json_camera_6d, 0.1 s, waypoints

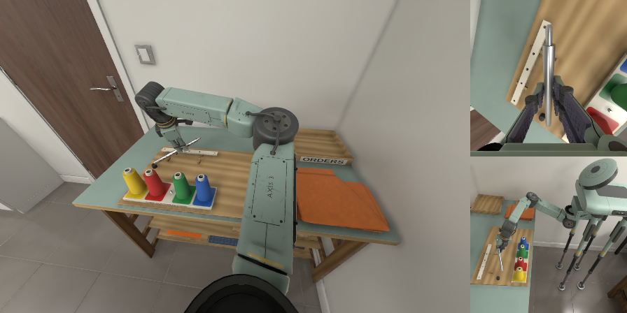R -227 -43 666, 5 52 85, 33 80 -50, 15. Base. Camera 1311, 0 -77 -64
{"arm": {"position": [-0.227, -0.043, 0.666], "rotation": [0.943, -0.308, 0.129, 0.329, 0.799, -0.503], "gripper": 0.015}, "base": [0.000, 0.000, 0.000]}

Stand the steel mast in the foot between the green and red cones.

{"arm": {"position": [-0.227, -0.041, 0.649], "rotation": [0.892, -0.442, 0.099, 0.437, 0.784, -0.441], "gripper": 0.000}, "base": [0.000, 0.000, 0.000]}
